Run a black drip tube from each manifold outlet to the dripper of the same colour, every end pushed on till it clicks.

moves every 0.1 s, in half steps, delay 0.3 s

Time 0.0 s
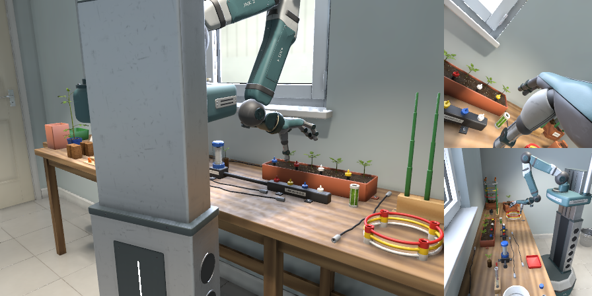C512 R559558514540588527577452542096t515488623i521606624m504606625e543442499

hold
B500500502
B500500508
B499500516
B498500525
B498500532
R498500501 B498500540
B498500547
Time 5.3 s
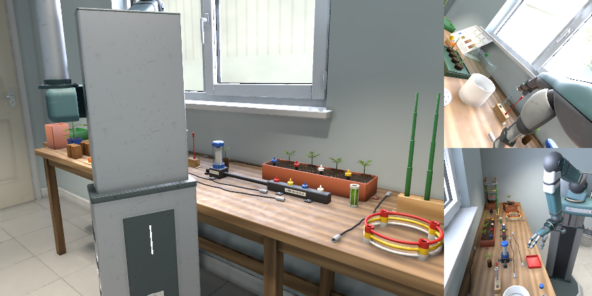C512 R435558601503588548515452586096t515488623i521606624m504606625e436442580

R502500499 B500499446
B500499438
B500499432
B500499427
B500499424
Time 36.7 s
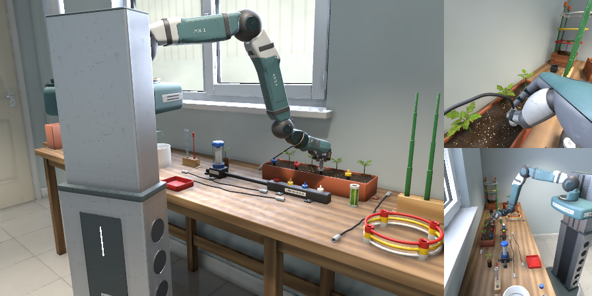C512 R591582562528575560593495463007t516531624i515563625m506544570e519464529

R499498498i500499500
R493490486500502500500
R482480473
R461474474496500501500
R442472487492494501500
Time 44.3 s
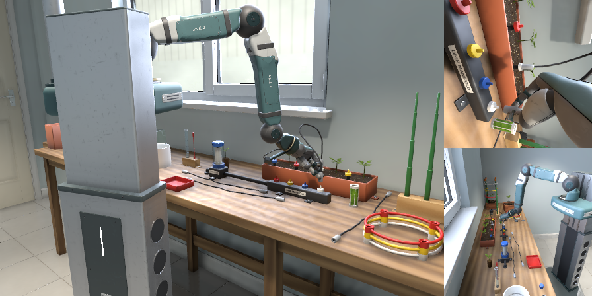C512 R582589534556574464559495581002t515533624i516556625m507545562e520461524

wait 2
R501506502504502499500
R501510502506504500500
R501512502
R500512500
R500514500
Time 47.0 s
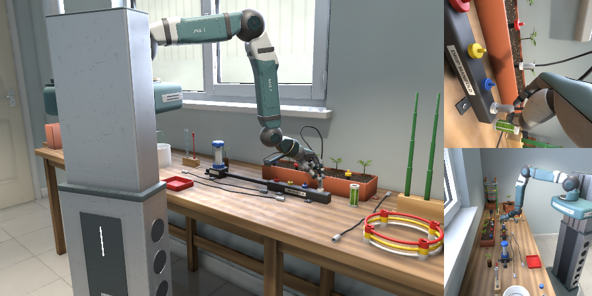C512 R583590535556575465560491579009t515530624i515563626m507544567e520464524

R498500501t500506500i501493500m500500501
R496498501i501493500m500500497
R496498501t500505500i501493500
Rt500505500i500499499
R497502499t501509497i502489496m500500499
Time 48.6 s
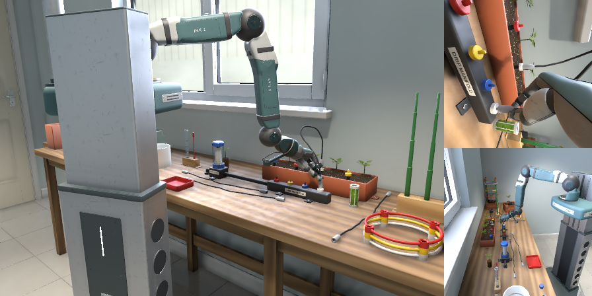C512 R582590535557575465560491579000t515537624i516555626m506544568e520464524

R498522494m500501497
R498526494
R495530493
R494530494
hold
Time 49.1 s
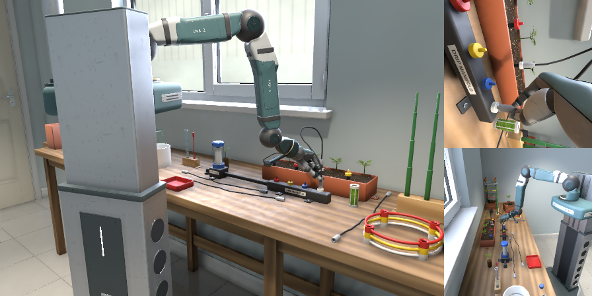C512 R583590534557575465561490579000t513538624i516556626m506544564e521465523

hold
R490526495
R488524496
R492518496
R499506498t506524490
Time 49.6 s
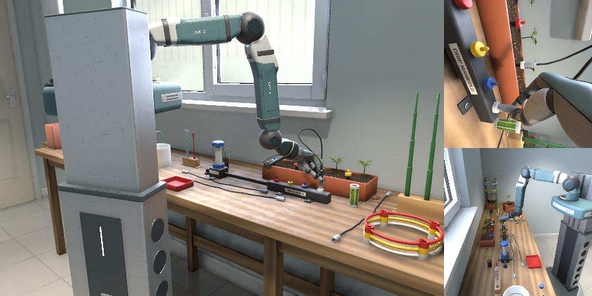C512 R583591534557574466561489578000t511539623i516558627m506545563e521466523

R500500500t505516494i504478491m500500502
R499498498t503501499i501496497m500499507
R499498498498500501500t502490500i499509499m500499506
Rt501488500i498511499m500499508
Rt501488500i498511499
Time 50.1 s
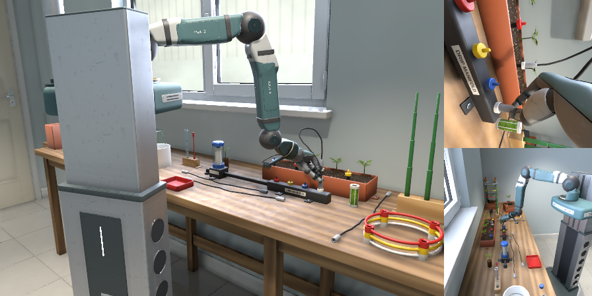C512 R582592534556575465561490579000t513538624i516557627m506545563e521466523

Rt500495501i499505500
Rt500499500i500501500m500500502
hold
R496500501500500500500i500499500
R484496510500498500500i500499500
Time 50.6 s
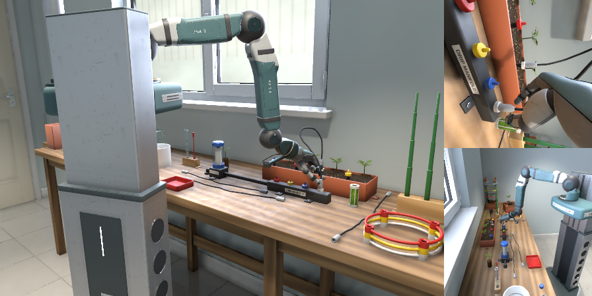C512 R582591534556575465561491579015t515525624i515568625m506543573e521465523

R466492518500494500500
R447488525500492500500
R432486524500492500500
R417492513499494504500
R408500497501496508500
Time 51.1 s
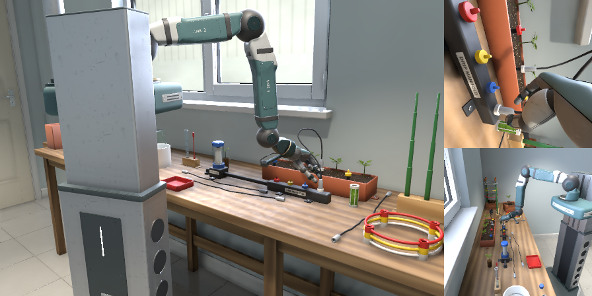C512 R579591536557575466559491580014t515526624i515568625m506543574e520464525

R407510484502502518500
R417520477502508525500
R434532477501508521500
R451540481500506513500
R473542490
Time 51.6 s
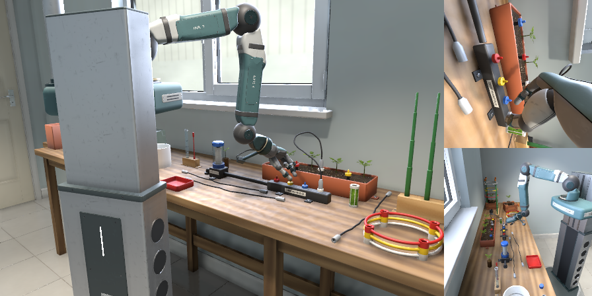C512 R556590538553579469557494582014t515526624i515568625m506543574e518459529

R490538497
R499522498
R500508500
R500500500500500500500
hold
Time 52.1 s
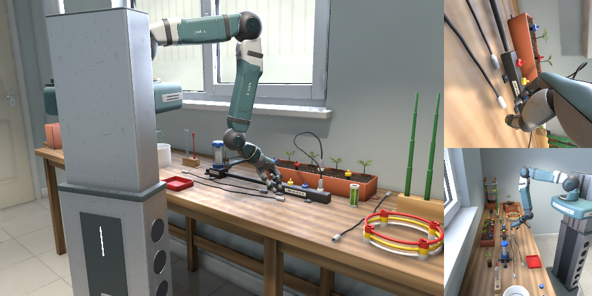C512 R545600534543584468560500580014t515526624i515567625m506543574e519466529

hold
hold
R508510510500498500500
R513522519500496500500
R514528521499496498500
R510530516499496498500t500504500i500495500
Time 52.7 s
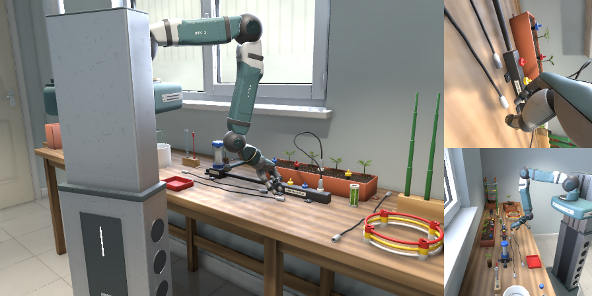C512 R545601533543584468560500580014t515526624i515567625m506543574e519466529

R505530509
R501526504t500504500i500495500
R499516503t500504500i500495500
Ri500495500
Rt501504500i501495500
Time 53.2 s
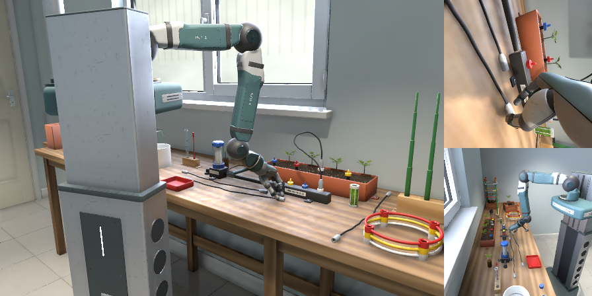C512 R548608537545584469558500582010t515529624i515564626m506543574e519474531

Rt501504500i501494500
Rt500504500i501493499
R497506499498498501500t500500499i500497499
R495508498493490492500m500500499
R493508498485482482500
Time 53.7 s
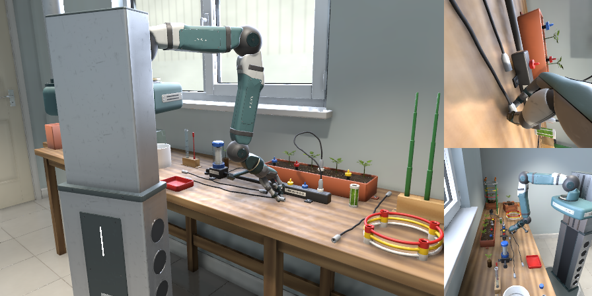C512 R548609538545584469558499582004t515533624i515560626m506543574e519475532

R493510498483480476500t500501500m500500498
R493510498484480472500
R493510498483482470500
R493508498484484472500
R495506498489490483500
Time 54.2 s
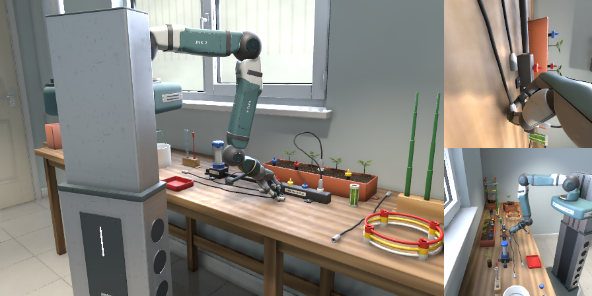C512 R548609538558575468549499587004t515533624i516559626m506543573e519480533

R497504499
hold
hold
Rt501506499i501492498
R500500500t502513496i503485495m500500498
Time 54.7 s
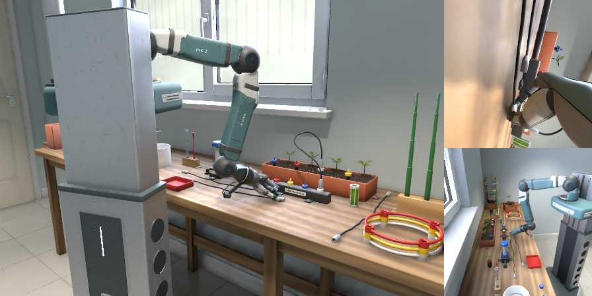C512 R547610538575558469538500592004t515533624i516560626m506543572e518490533

R499488498503502501500t502520493i504478491m500500497
R497470499505504502500t502521492i504478490m500500497
R494454496510508505500t502515495i503484494m500500497
R491448493517512507500t501509497i501490497m500500497
R486450490524516508500t502510497m500500497
